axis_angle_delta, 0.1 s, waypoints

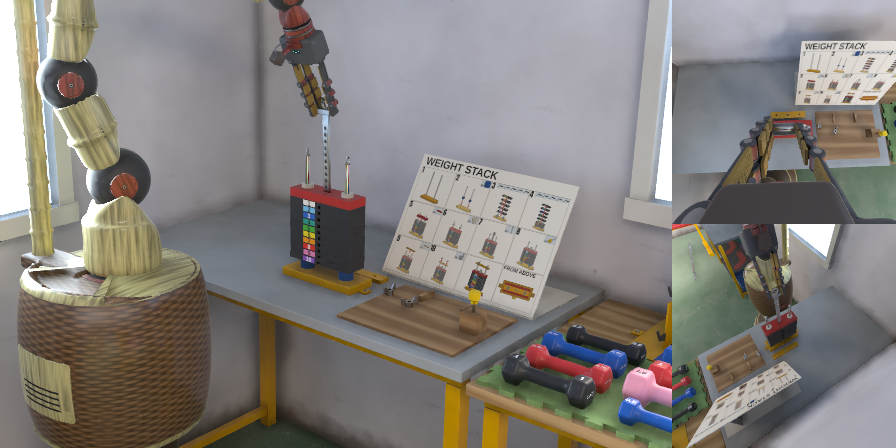R 459 -190 1135, 41 -3 -91, -5 -100 1, 35. Base. Camera -1257 -1561 1562, 75 58 -30, 62 -79 1

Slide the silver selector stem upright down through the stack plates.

position: 0.0 0.0 -2.2; rotation: 0.63 0.09 -0.77 1.4; gripper: 2.6
base: 0.0 0.0 0.0
